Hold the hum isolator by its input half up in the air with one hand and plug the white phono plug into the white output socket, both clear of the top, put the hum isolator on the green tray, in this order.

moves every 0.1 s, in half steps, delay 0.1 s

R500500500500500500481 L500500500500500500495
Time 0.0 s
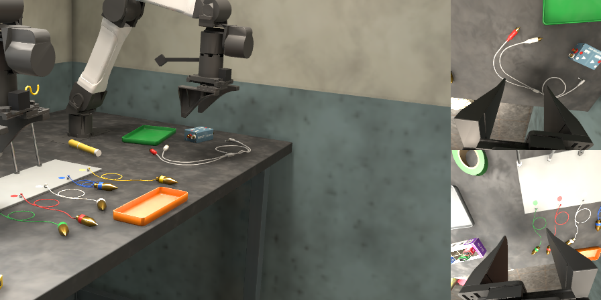C514 R407571510499600502541499591075 L487572636498600499540501592075

R520506500497482490500 L507500511500482496500
R554514499495456472500 L521502526499456490500
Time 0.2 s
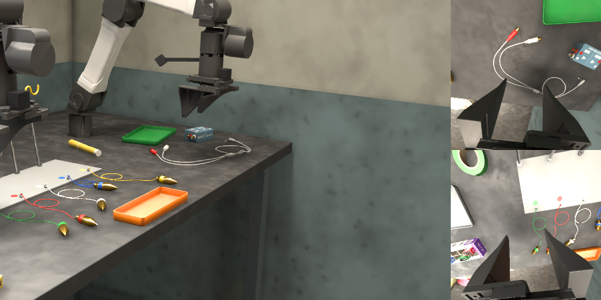C514 R407571510499600502540499591058 L487572636498600499540501592070

R587522505492426459500 L529508551497426488500
R614530519489402449500 L536516581497402486500
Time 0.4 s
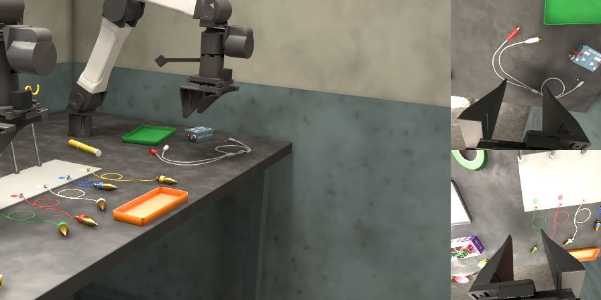C514 R409571510502600501534499594056 L488573637499600499534501594070

R626530533484390445500 L536516601497388486500
R629524545482386445500 L531516607499384488500
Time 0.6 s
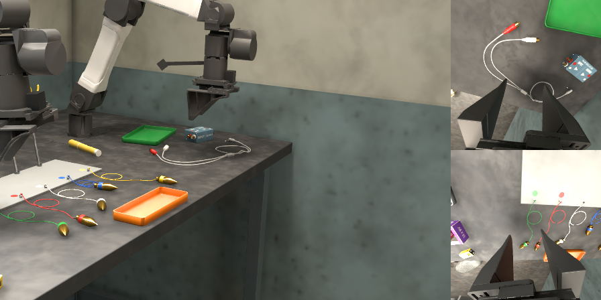C514 R415574512511599501513498599056 L490575643500600499512501599070

R626518556480386446500 L523518608499384488500
R625510562480388446500 L513522609499386490500
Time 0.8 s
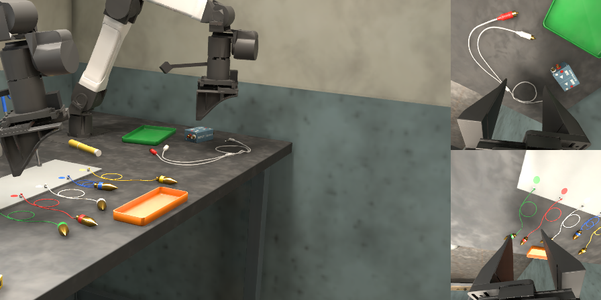C514 R423577516521598502488501599056 L492577652501600499485501599070

R622502570478390446500 L503524610499390492500
R619496578478392444500 L497522611501396492500
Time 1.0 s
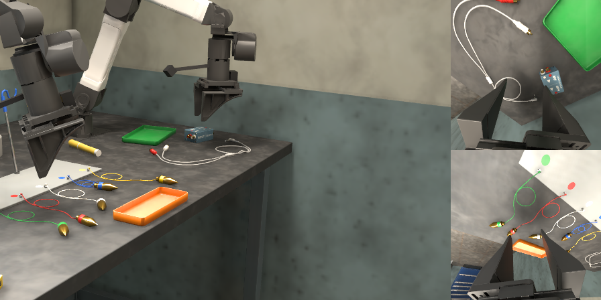C514 R431579520530595505464507593056 L492579660502600500460501591070

R614488589476394442500 L494520599501410494500
R609484600476394440500 L488516582502428496500
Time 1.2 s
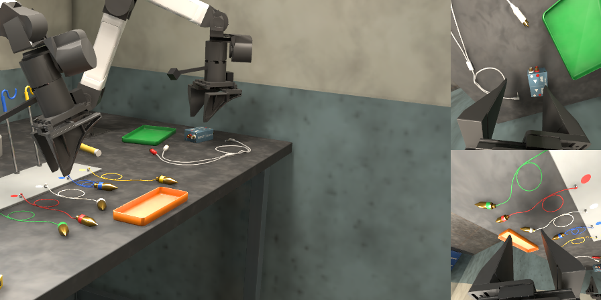C514 R438580526538592509444516581056 L491582669502600500438501579070

R601474608474396438500 L488510558502450496500
R594466617473396436500 L488504539502468498500
